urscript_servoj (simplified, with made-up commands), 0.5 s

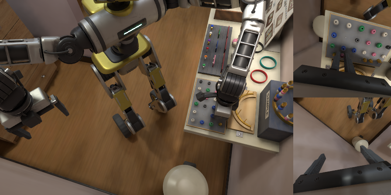R joints 36 116 -8 120 -56 104 -156, 252 -392 271, 0 0 -100, 0 100 0, 110. L joints 106 27 -117 91 -75 70 -83, 476 120 53, 0 0 -100, -62 78 0, 14. Torso joints 354. Base. Camera 627 -238 812, -43 20 -88, 56 82 -9
right: servoj([0.6222, 2.0176, -0.1389, 2.0993, -0.9783, 1.8069, -2.7146])
right: rq_move(0)
left: servoj([1.8493, 0.4715, -2.0507, 1.5934, -1.3172, 1.2235, -1.4534])
left: rq_move(222)
set_torso([0.354])
set_base([0.000, 0.000, 0.0000])

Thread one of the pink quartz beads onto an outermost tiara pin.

right: servoj([0.6212, 2.0181, -0.1369, 2.0989, -0.9774, 1.8075, -2.7143])
left: servoj([1.8430, 0.4655, -2.0286, 1.2326, -1.2251, 1.3472, -1.7913])
left: rq_move(229)
